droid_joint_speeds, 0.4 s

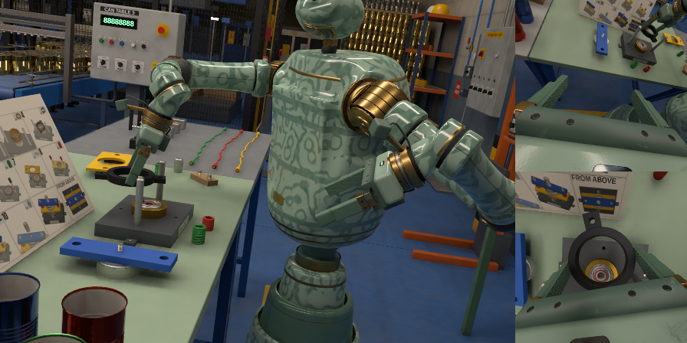R joints 96 12 -92 91 -146 107 58, 532 -19 121, 33 -8 -94, -22 -98 0, 108. L joints -39 49 73 119 -95 99 -68, 310 462 215, 59 -55 -59, -60 -79 14, 110. Torso joints 324. Base. Camera 791 1163 470, -42 -87 -25, -91 40 13

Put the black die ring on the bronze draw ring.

[0.00, -0.28, -0.28, -0.04, 0.06, 0.05, 0.91, 0.11, 0.00, 0.00, 0.00, 0.00, 0.00, 0.00, 0.00, 0.00, 0.001, 0.000, 0.000, 0.000]
